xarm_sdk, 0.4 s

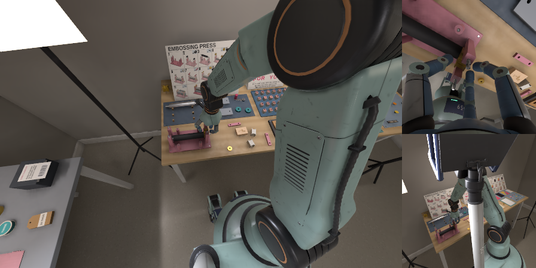R 380 113 98, -1 2 -100, 0 -100 -2, 30, tips 0 -41 148, 11 10 147, -10 8 147. Base. Camera 38 201 694, 47 -7 -88, -14 -99 0
arm.set_servo_cartesian([379.5, 112.7, 98.1, -179.1, 0.7, 0.2])
arm.set_gripper_position(180)
arm.move_thumb(0.0, -41.5, 147.6)
arm.move_index(11.3, 10.0, 146.6)
arm.move_middle(-9.8, 8.0, 147.0)
base.move(0.0, 0.0, 0.0)

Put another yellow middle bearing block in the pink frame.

arm.set_servo_cartesian([379.2, 113.0, 157.9, -179.3, 1.0, 0.2])
arm.set_gripper_position(179)
arm.move_thumb(0.0, -37.8, 147.0)
arm.move_index(12.7, 8.5, 146.6)
arm.move_middle(-12.1, 8.2, 146.9)
